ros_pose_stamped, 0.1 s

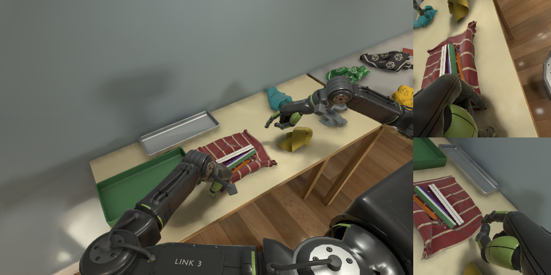R 445 -139 885, -8 15 -99, 91 42 -1, 0, tips 33 78 95, 29 110 121, 5 40 64, -10 38 59, -22 37 55. L 399 162 799, -6 16 -99, -30 94 17, 18, tips 15 -23 124, 15 -70 126, 6 -43 74, -10 -40 66, -21 -39 60. Base. Camera 53 390 1515, 59 -32 -74, -50 -87 -2
right_pose: {position: {x: 0.4454, y: -0.1392, z: 0.8847}, orientation: {x: -0.538, y: -0.839, z: -0.043, w: 0.073}}
right_gripper: {position: 0.0000}
right_thumb: {thumb_x: 0.0327, thumb_y: 0.0777, thumb_z: 0.0947}
right_index: {index_x: 0.0287, index_y: 0.1100, index_z: 0.1212}
right_middle: {middle_x: 0.0054, middle_y: 0.0400, middle_z: 0.0641}
right_ring: {ring_x: -0.0100, ring_y: 0.0375, ring_z: 0.0585}
right_little: {little_x: -0.0222, little_y: 0.0370, little_z: 0.0546}
left_pose: {position: {x: 0.3987, y: 0.1620, z: 0.7993}, orientation: {x: 0.156, y: -0.984, z: -0.085, w: 0.016}}
left_gripper: {position: 0.0180}
left_thumb: {thumb_x: 0.0149, thumb_y: -0.0233, thumb_z: 0.1242}
left_index: {index_x: 0.0148, index_y: -0.0695, index_z: 0.1258}
left_middle: {middle_x: 0.0064, middle_y: -0.0431, middle_z: 0.0738}
left_ring: {ring_x: -0.0099, ring_y: -0.0405, ring_z: 0.0660}
left_little: {little_x: -0.0212, little_y: -0.0389, little_z: 0.0596}
base: {forward: 0.0000, left: 0.0000, turn_left: 0.000}

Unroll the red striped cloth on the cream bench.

right_pose: {position: {x: 0.4455, y: -0.1392, z: 0.8846}, orientation: {x: -0.538, y: -0.839, z: -0.043, w: 0.073}}
right_thumb: {thumb_x: 0.0327, thumb_y: 0.0776, thumb_z: 0.0947}
right_index: {index_x: 0.0288, index_y: 0.1103, index_z: 0.1212}
right_middle: {middle_x: 0.0053, middle_y: 0.0400, middle_z: 0.0640}
right_ring: {ring_x: -0.0102, ring_y: 0.0375, ring_z: 0.0591}
right_little: {little_x: -0.0221, little_y: 0.0374, little_z: 0.0546}
left_pose: {position: {x: 0.3880, y: 0.1614, z: 0.7984}, orientation: {x: 0.156, y: -0.984, z: -0.089, w: 0.016}}
left_gripper: {position: 0.0184}
left_thumb: {thumb_x: 0.0150, thumb_y: -0.0237, thumb_z: 0.1245}
left_index: {index_x: 0.0144, index_y: -0.0704, index_z: 0.1251}
left_middle: {middle_x: 0.0063, middle_y: -0.0433, middle_z: 0.0740}
left_little: {little_x: -0.0210, little_y: -0.0388, little_z: 0.0596}
base: {forward: -0.0001, left: 0.0001, turn_left: 0.000}
